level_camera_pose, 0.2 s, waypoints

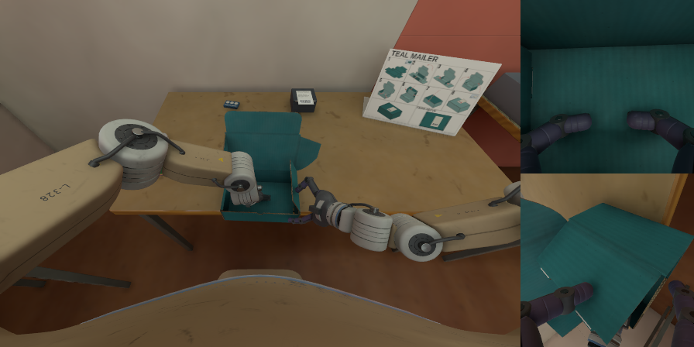R 106 515 273, -49 60 63, -11 67 -73, 85, tips 0 -22 130, 0 79 144. L -34 635 327, 3 93 38, 100 -1 -4, 34, tips 0 27 126, 0 -23 125. Base. Head 0 55. Camera 633, 0 82 57, 100 0 0
R526629318451560563489567427085t500500500i500500500 L491659332503593538600499496034t500500500i500500500 B500500500 E500500

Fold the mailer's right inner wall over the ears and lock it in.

R523630319456572553504560420085t500499500 L490662331502593538600500496042t500503504i500494505
